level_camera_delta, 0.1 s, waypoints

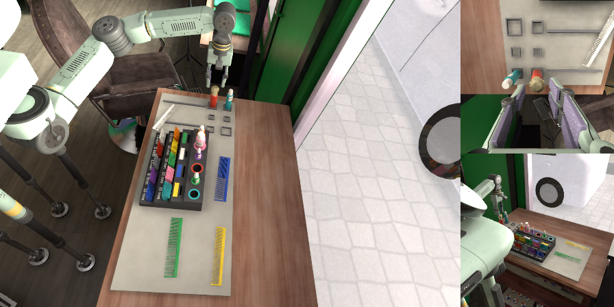R 47 651 786, 0 100 0, -100 0 3, 43. Base. Camera 798, 13 81 57, 99 -16 0

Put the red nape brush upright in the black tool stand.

R501531500500500500500 B500500500
